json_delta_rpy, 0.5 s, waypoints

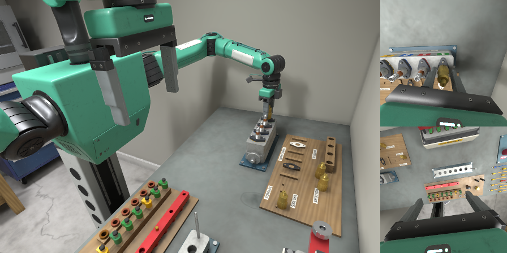R 465 -186 475, 0 0 -100, 0 -100 0, 110. L 521 476 144, 0 0 -100, 23 97 0, 37. Base. Camera 674 -411 592, -47 73 -50, 87 49 -9

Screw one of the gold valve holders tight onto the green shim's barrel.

{"right": {"position": {"x": 0.0, "y": -0.1, "z": -0.1}, "rotation": {"roll": 0.1, "pitch": 0.0, "yaw": 0.0}}, "left": {"position": {"x": -0.3, "y": -0.6, "z": 0.3}, "rotation": {"roll": 0.4, "pitch": 0.1, "yaw": 28.4}}, "base": {"forward": 0.2, "left": -0.2, "turn_left": 0.0}}
